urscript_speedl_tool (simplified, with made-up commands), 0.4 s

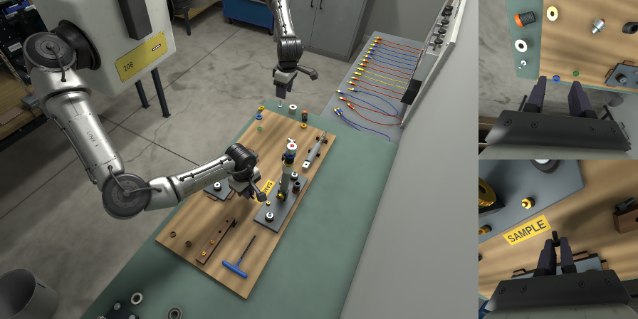R 17 812 529, 13 99 -1, -73 9 -67, 11. L 164 681 904, 0 100 0, -52 0 -85, 40. Base. Camera 865, -1 77 64, 100 1 0

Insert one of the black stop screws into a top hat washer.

right: speedl(in_tool([-0.036, -0.047, -0.050, 0.20, 0.41, -1.47]), a=5)
right: rq_move(254)
left: speedl(in_tool([0.000, 0.000, 0.000, 0.00, 0.00, 0.00]), a=5)
left: rq_move(146)
set_base([0.000, 0.000, 0.000])
